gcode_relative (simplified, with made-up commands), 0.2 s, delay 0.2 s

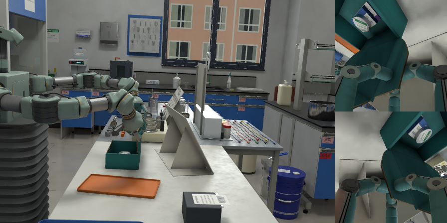R 669 -133 1019, 29 61 -74, -18 79 59, 1, tips 0 -7 132, 13 7 132, -3 3 132. L 665 149 1019, 28 -61 -74, 17 79 -59, 7, tips 0 19 129, 9 -1 131, -6 3 130. Base. Camera 704 -1581 1389, 6 98 -17, 100 -5 5

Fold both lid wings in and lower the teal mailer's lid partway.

T1 G91 G1 X-6.9 Y2.7 Z0.6 A1.7 B-1.1 C-7.9 S5.0
T2 G91 G1 X-6.9 Y-2.3 Z0.2 A-1.4 B-1.2 C7.8 S10.6
